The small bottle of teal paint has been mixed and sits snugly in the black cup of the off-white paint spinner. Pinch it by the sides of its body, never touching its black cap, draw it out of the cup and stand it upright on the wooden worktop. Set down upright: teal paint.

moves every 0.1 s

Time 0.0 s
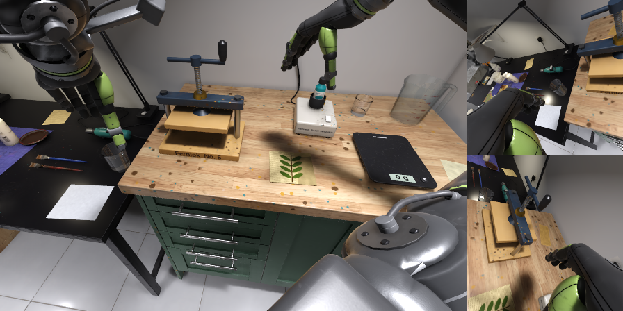C544 R538548363500600499440501580096t515488623i521606624m504606625r487607622l472604602e607532303 L447553326500600499560499420096t515512623i521394624m504394625r487393622l472396602e410506249

R500498498 L500499498
hold
Ri501500500r500489501l500498501
R499499499i502500500m501500500r500458494l502476507
Ri502500500m502500500r502437467l506446496
Rm502500500r503451448l507440468
Rl505463455
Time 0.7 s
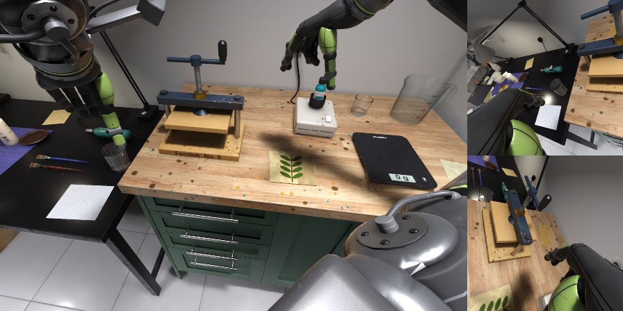C544 R538548363500600499440501580096t515488623i523605624m506606625r489542589l477548596e607532303 L447553326500600499560499420096t515512623i521394624m504394625r487393622l472396602e410506249

R500498498l501490466
Rl500500486
Rt500501500i500499500m500499500r500500495l500501494
R505499503500501500500t500512501i500485501m500488500
R512499511500503501500
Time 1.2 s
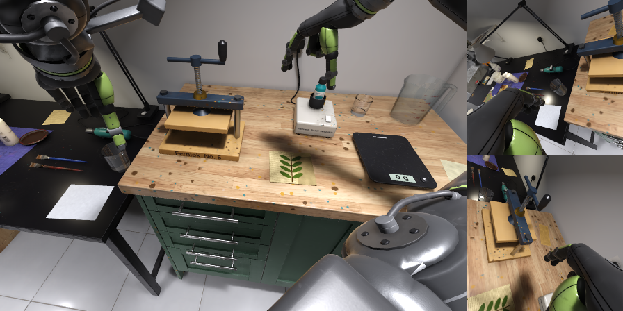C544 R539548364500600499441501581095t515491624i523600625m506603625r490540567l479539560e607532303 L447553326500600499560499420096t515512623i521394624m504394625r487393622l472396602e410506249

R519500517500507504500t500514501i501487500m500488500
R523501521500512506500t500511500i501496500m500489500
R525501522500516507500t500506500i500495500m500495500
R525500521500517508500t500504500m500495500
R524500521501517508500t500505500m500499500l500500499
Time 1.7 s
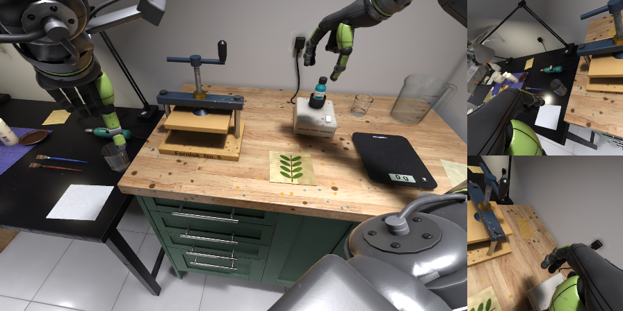C544 R551549375489599500461496592065t515507624i524586625m506588625r490540566l479539560e609534299 L447553326500600499560499420096t515512623i521394624m504394625r487393622l472396602e410506249

R523501521501517507500t500512499i500495500m500495499r500500498l501500498
R523502521500517507500t500504500i500498500m500498500r500501499l501500500
R523503521500517508500t500496500i500501500r500501500l500500501
R522503522500517508500m500501500r500500501l500500501
R522503522500517508500
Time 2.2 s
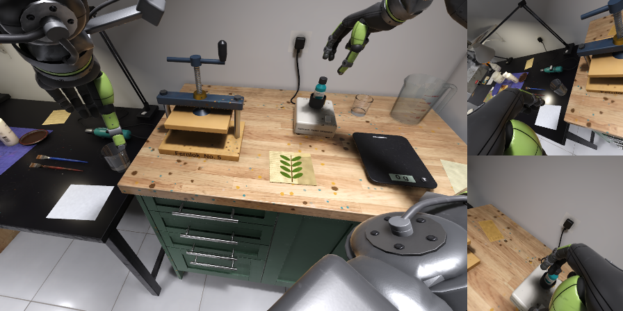C544 R564551388475597506493492599060t515510624i524585625m506585625r490540566l479539560e610533298 L447553326500600499560499420096t515512623i521394624m504394625r487393622l472396602e410506249

R521505521500517507500
R521505521500517507500
R520506522500516507500
R520507522501517508500
R519509522501517508500
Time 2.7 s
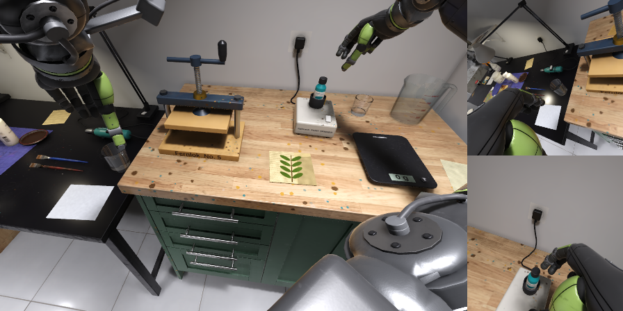C544 R575554401464592515526494596062t515509624i524585625m506585625r490540566l479539560e609535300 L447553326500600499560499420096t515512623i521394624m504394625r487393622l472396602e410506248

R517511522500517507500
R513515522500516507500
R510519522500516507500
R505519518500512505500
R498517512501507503500
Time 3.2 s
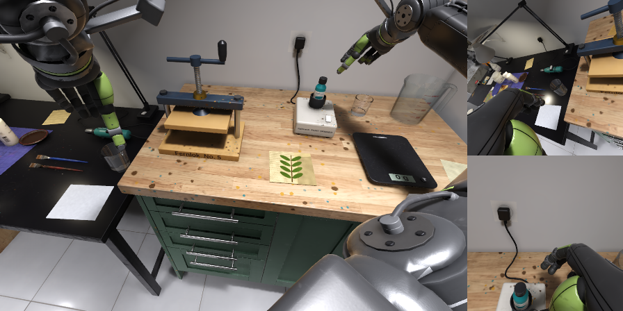C544 R581564414458587526553500585062t515509624i524585625m506585625r490540566l479539560e606540307 L447553326500600499560499420096t515512623i521394624m504394625r487393622l472396602e409506248

R496512505
R498504501500501500500
hold
hold
hold
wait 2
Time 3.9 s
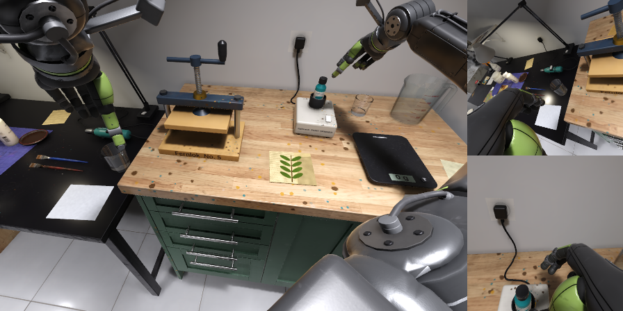C544 R581567416458587527555500584062t515509624i524585625m506585625r490540566l479539560e606541308 L447553326500600499560499420096t515512623i521394624m504394625r487393622l472396602e410506248

R499497497
R499497496
hold
hold
hold
R497506500t500506500i500495500m500495500
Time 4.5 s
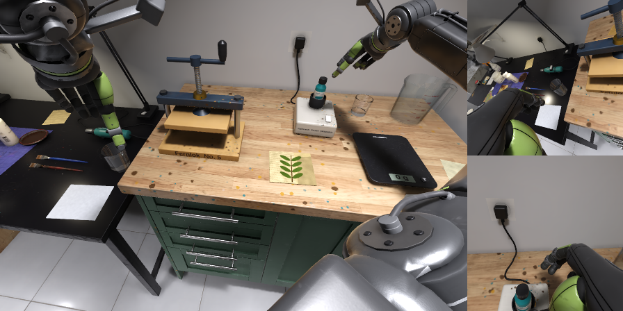C544 R581567416458587527555500584062t515509624i524585625m506585625r490540566l479539560e606540308 L447553326500600499560499420096t515512623i521394624m504394625r487393622l472396602e409506248

R494514501
R490523502t500506500i500495500m500495500
R488527504i500498500m500499500
R488526505t501514498i500493499m500494499r500501498l500500498
R489521504t500504500i500497500m500498500r499500500l500500499
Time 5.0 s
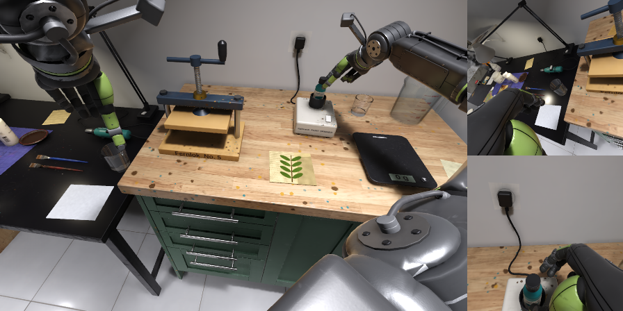C544 R576579418458587527555500584045t515518624i524578625m506579625r490540566l479539559e605543310 L447553326500600499560499420096t515512623i521394624m504394625r487393622l472396602e410506248

R491516503t501513498i500492499m500492499r500500498l500501498
R494511502t499493501i500502501m500501501r500500501l500500501
R497505500
hold
hold
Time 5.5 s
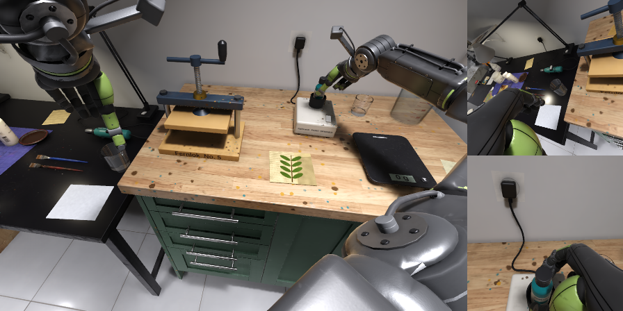C544 R573585419458587527555500584046t515517624i524577626m506577625r490540566l478539559e604545312 L447553326500600499560499420096t515512623i521394624m504394625r487393622l472396602e410506248

hold
Rt500506500i500494500m500495500
hold
Rt500506500i500494500m500495500
Rt500505500i500493500m500495500
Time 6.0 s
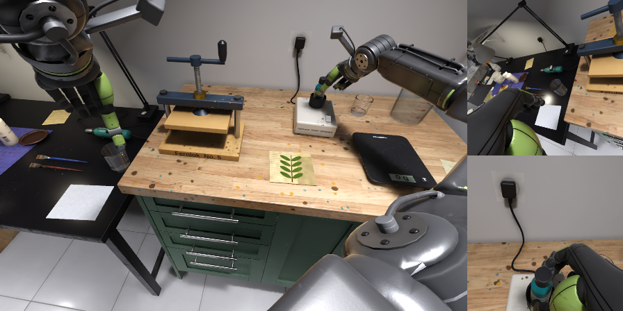C544 R573585419458587527555500584034t515522625i524571626m506572625r490540566l478539559e604545312 L447553326500600499560499420096t515512623i521394624m504394625r487393622l472396602e410506248

Rt500504500i500493500m500495500
Rt500504500i500493500m500495500
Rt501500500i500498499m500495500
Rm500494500
Rt501510498i499493498m500497499r500500499
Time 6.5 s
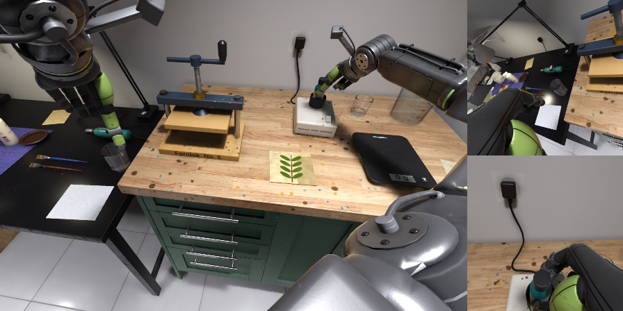C544 R573585419458587527555500584029t515522625i524566625m506565626r490540566l478539559e604545312 L447553326500600499560499420096t515512623i521394624m504394625r487393622l472396602e410506248

Rt501519495i499489497m500495497r500500497l501500498
Rt501519495i499490498
R499494499r500500497l501501497
R499489498i498489498m500494498r500500497
R500482498t502517496i498488497m500493497r500500497l501500498
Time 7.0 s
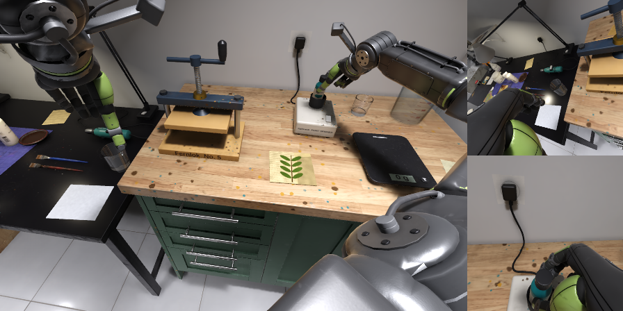C544 R573583419458587527555500584026t514525624i525566626m506566625r490540561l479540556e604545312 L447553326500600499560499420096t515512623i521394624m504394625r487393622l472396602e410506248

R500477498r500500497l500500498
R500476498t503519495i498487496m500492497l500500498
R500480498t503522494m500491497r500501497l500500498
R500488498i497487496l500501498
Rl500501498
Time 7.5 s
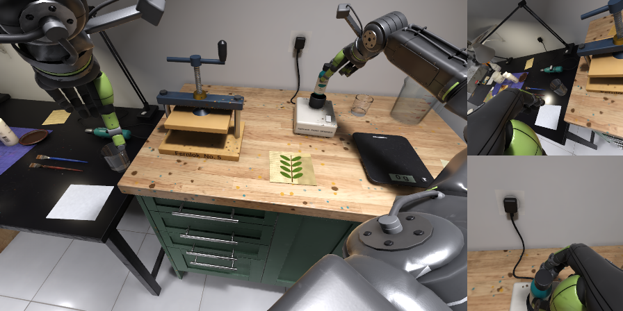C544 R573574419458587527555500584026t514525624i525565626m506566625r490541558l479540553e603547313 L447553326500600499560499420096t515512623i521394624m504394625r487393622l472396602e410506248

Rr499501498
hold
R501498498r500501499l500501499
R510497495
R520498491
R533498486
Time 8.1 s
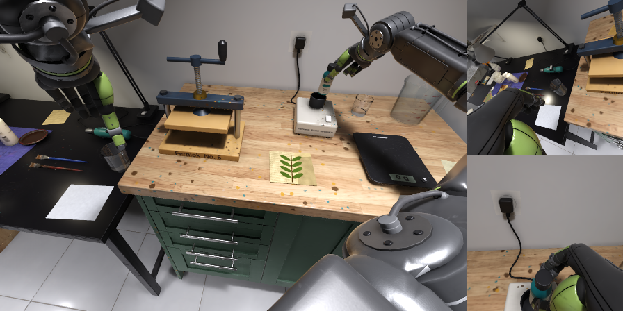C544 R577574418458587527555500584026t514525624i524565626m506566625r490542556l478542551e605543310 L447553326500600499560499420096t515512623i521394624m504394625r487393622l472396602e410506248

R541500483
R544507483
R541519484
R530533489
R518542493
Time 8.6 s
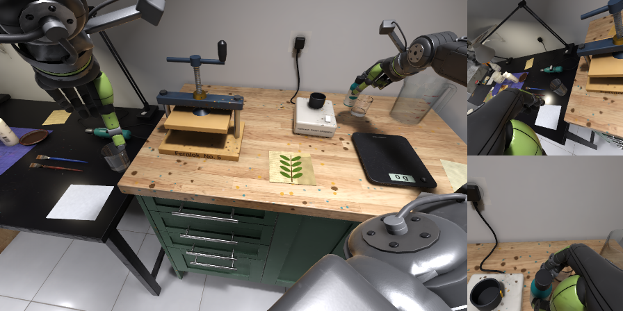C544 R598582411458587527555500584026t514525624i524565626m506566625r490542556l478542551e609536300 L447553326500600499560499420096t515512623i521394624m504394625r487393622l472396602e409506249

R507541496
R501534498
R499523498
R499514498
R500509498
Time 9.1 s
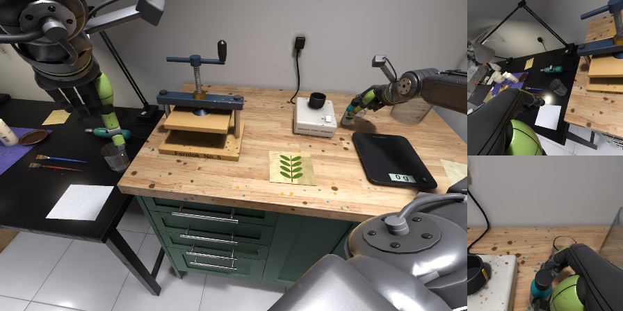C544 R600599410458587527555500584026t514525624i524565626m506566625r490542556l478542551e609538301 L447553326500600499560499420096t515512623i521394624m504394625r487393622l472396602e409506248

R500507499t504522494i498486496r499501500
hold
hold
hold
R499500498
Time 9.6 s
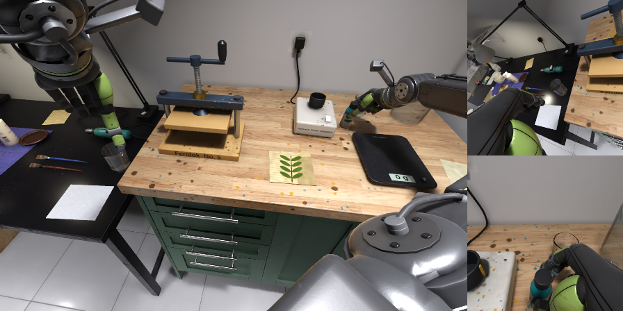C544 R601602410458587527555500584026t515525624i525565626m506566625r490543556l478542551e609539302 L447553326500600499560499420096t515512623i521394624m504394625r487393622l472396602e409506248

R499502498
R499502498
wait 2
R499500499500500500500t500512498i498493498m500496499
R499499499t499500500i500499500m500499500
Rt500498500i500502500m500502500
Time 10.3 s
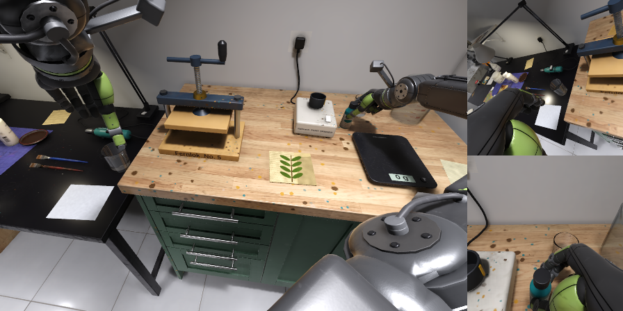C544 R601602410458587528555500584028t516523625i525566627m506566625r490543556l478542551e609539302 L447553326500600499560499420096t515512623i521394624m504394625r487393622l472396602e410506249

Rt500496500i500504500m500504500
Rt500491500i500514499m500511500r500499502l500499501
R499497498t499483499i499521498m500518500r500498504l500499503
R502491496t499489500i499515499r500499503l500499503
R506484494i499506500m500508500r500499506l501499505
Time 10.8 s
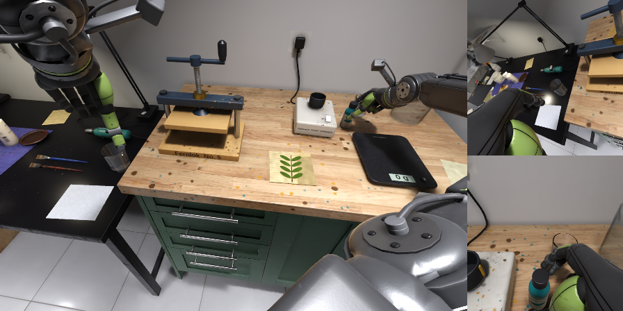C544 R601600409458587527555500584062t515508624i524587625m506584625r490541560l478540554e609539301 L447553326500600499560499420096t515512623i521394624m504394625r487393622l472396602e409506248

R509478492
R511473490i500499500r500499505l500500503
R514467489i500499500r500500502l500500502
R516462488r500500502l501499502
R516461488l501500501
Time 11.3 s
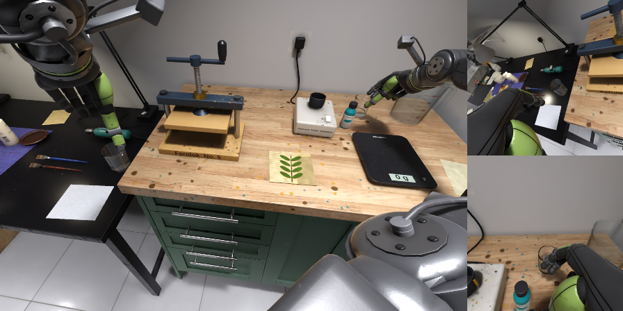C544 R609584404458587528555500583062t515508625i524586626m506585625r490540566l479539559e611535295 L447553326500600499560499420096t515512623i521394624m504394625r487393622l472396602e409506248

R514465489l501500501
R509474491
R507481494
R503489497
hold
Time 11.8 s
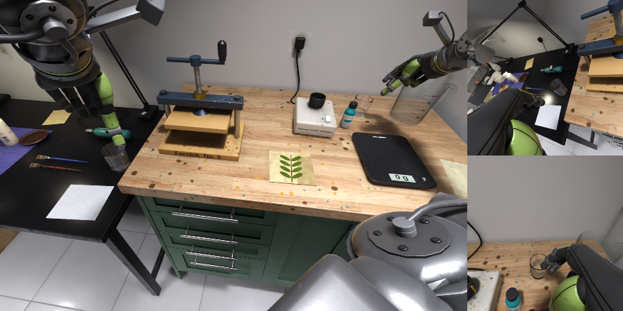C544 R613574402458587528555500583062t515508625i524586626m506585625r490540566l479539559e612533291 L447553326500600499560499420096t515512623i521394624m504394625r487393622l472396602e409506249

hold
hold
hold
hold
hold
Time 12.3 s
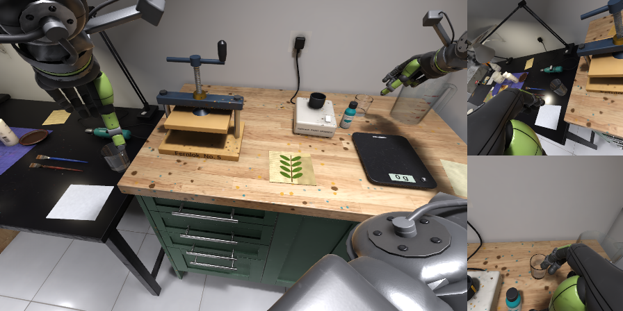C544 R613574402458587528555500583062t515508625i524586626m506585625r490540566l479539559e612533291 L447553326500600499560499420096t515512623i521394624m504394625r487393622l472396602e409506248

hold
hold
hold
hold
hold
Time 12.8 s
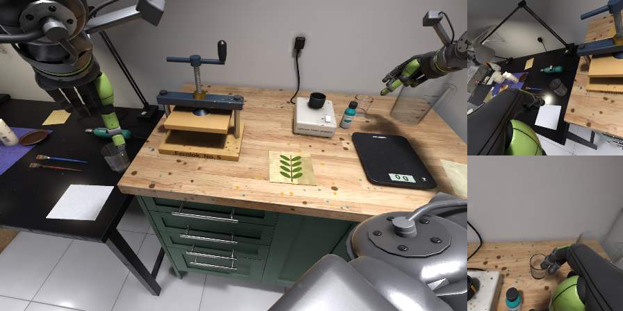C544 R613574402458587528555500583062t515508625i524586626m506585625r490540566l479539559e612533291 L447553326500600499560499420096t515512623i521394624m504394625r487393622l472396602e409506248

done
